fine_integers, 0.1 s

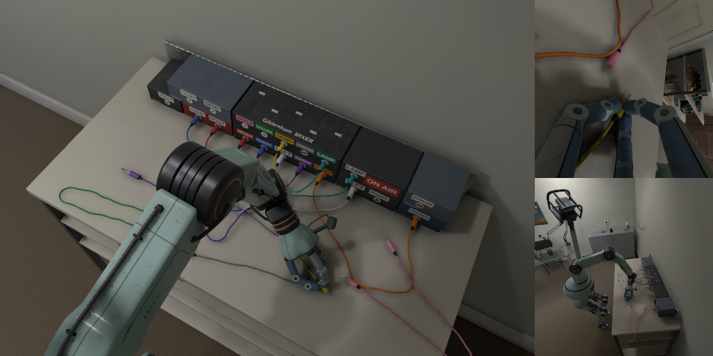R 429 -221 17, -32 -76 -57, -91 7 42, 6, tips 0 -12 146, 7 4 144, -11 8 146. Base. Camera 64 -262 1046, 46 24 -86, 48 -88 2
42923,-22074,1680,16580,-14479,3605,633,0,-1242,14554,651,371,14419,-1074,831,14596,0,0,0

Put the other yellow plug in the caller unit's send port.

42959,-21936,2679,16601,-14472,3581,314,0,-1134,14515,751,471,14419,-874,431,14396,29,1,0
